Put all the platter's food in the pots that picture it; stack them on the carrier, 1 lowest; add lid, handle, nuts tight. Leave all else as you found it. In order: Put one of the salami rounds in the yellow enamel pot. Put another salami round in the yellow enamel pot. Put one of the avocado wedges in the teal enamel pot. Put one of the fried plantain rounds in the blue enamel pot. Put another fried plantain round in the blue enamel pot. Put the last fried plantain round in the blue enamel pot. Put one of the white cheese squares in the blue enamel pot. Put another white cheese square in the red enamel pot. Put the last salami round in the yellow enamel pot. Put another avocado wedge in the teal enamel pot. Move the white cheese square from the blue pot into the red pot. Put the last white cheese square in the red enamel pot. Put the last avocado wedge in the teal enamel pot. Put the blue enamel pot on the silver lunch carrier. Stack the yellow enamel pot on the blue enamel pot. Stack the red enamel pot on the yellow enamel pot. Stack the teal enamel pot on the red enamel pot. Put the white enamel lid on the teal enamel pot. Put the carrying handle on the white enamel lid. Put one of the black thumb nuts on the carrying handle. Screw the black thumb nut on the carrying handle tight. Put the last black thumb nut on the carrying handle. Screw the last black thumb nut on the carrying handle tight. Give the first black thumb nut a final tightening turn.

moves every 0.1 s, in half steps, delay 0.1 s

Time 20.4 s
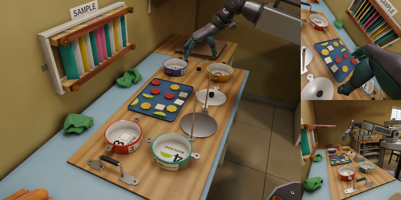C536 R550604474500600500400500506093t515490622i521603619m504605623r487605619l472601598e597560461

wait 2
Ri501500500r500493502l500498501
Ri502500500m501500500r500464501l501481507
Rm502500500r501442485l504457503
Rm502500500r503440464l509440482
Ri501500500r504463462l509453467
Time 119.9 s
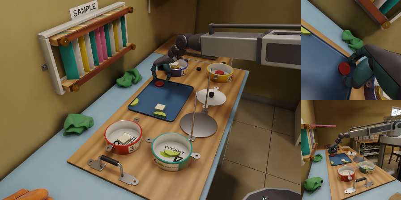C536 R510643500500600500412500548052t515514622i524581623m507581624r491531578l482533570e554589473

R497494500
hold
hold
R494520500t500499500i500501500m500501500
R492538499t500497500i500503500m500503500
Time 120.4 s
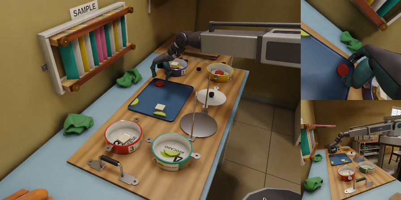C536 R510642500500600499412500548052t515514622i524581623m507581624r491531578l482533570e554588473

R493538501
R496528501
R497522500
R499518498
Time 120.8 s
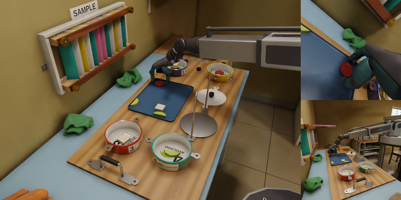C536 R509650500500600499412500548057t515512622i524584623m507584624r491531578l482533570e552595473

R499510498
hold
Rm500501500
Rt500503500i500502500m500497500
Rt500506500i500498500m500494500
Rt500505500i500498500
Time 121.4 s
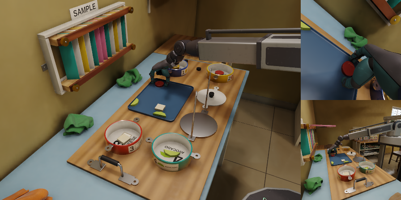C536 R509652500500600500412500548057t515512622i524585623m507584623r491531578l482533570e552596473

Ri500499500m500494500
Ri500499500m500494500
Rm500494500
Rt500502500m500494500
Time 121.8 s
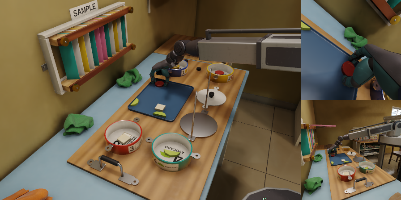C536 R509652500500600500412500548048t515516622i524583623m507576623r491531578l482533570e552596473

Rm500493500
Rt500502500m500493500
Rt500498499m500498499
R500504500
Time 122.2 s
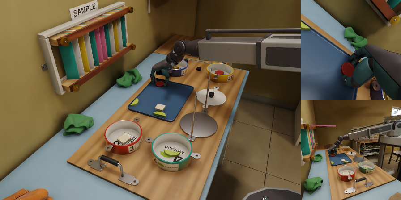C536 R508651500500600500412500548045t515516622i524582623m507572624r491531578l482533570e552596473

Rt500499500
Rt500498501
Rt500501500i500503500
Rt500506499i499500500m499496499r500499497l501499498
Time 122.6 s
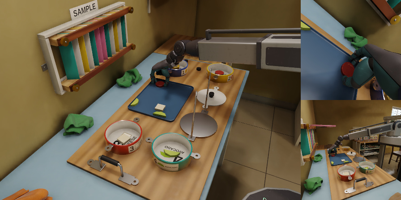C536 R509652500500600500412500548047t515515622i524583623m507572623r491531578l482533570e552596473

Rt500507499r500499496l502499496
Ri500497500m500495499r500499496
Rr500499496l502499496
Rm500494499r500499496l501499496
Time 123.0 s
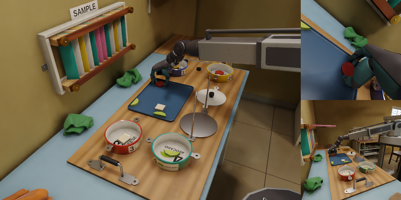C536 R509652500500600500412500548043t515518622i524581623m506571623r492530574l483531566e552596473

Rr500499496l501499496
Rt500505499i500499500r500499496l501500497
R500498500t500506499r500499496l501500498
R504476502
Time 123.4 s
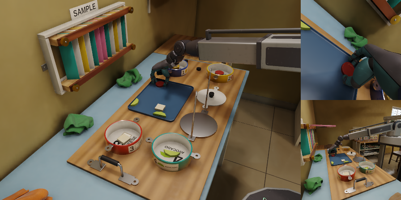C536 R509652500500600500412500548042t515518622i524580623m506570623r492529570l484530561e552596473

R511452504i500499500r500500496l500501498
R538442509500502500500
R568444517500504500500
R584450522500504500500
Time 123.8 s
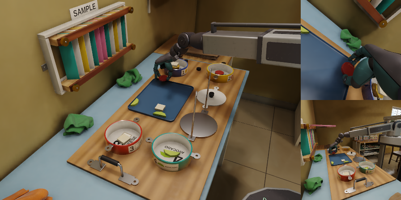C536 R517641502500600500413500550041t516519621i524579623m506570623r492529567l483531559e560587474

R589458523502504499500m500494499r500500497
R592470526502504499500
R595482526499504498500
R596490525499504498500
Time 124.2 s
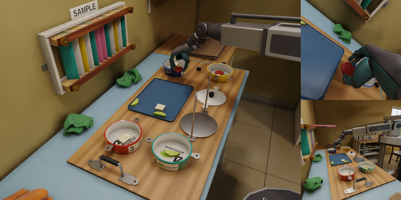C536 R535634507500600500414500552040t516519621i524579623m506569623r492529566l483531558e573581476

R598496526500504500500t499506499i500499499r500501498
R598502526500504500500
R598504526500504497500
R596506525500504497500t500507499i500498500m500493498
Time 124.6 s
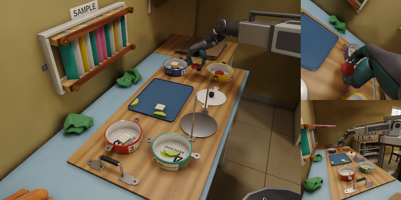C536 R556633512499600500416499554039t515519621i524578623m506569623r492529566l483531558e592580479

R596508525
R596510525500504500500t500506499i500499500
R593512524t499505500m500494499r499500500l501500502
R578512519500504497500t499504500i500501501m500495499r499500501l500500503
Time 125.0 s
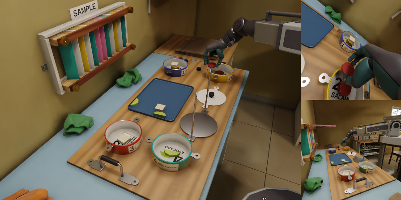C536 R580636519499600500418499557038t515519622i524577623m507568623r492529566l483531558e614582483

R559510515r499500502l500500504
R531504508t500505499i500501500r500500502l500500504
hold
hold
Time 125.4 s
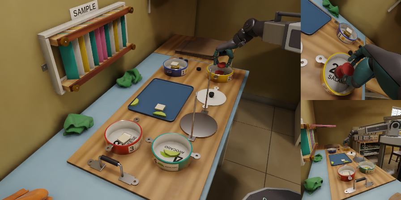C536 R588637521500600500418500558039t514519622i524578623m507568623r492529569l483531562e621583484

R497500500
R497502500
R497516500
R494530500
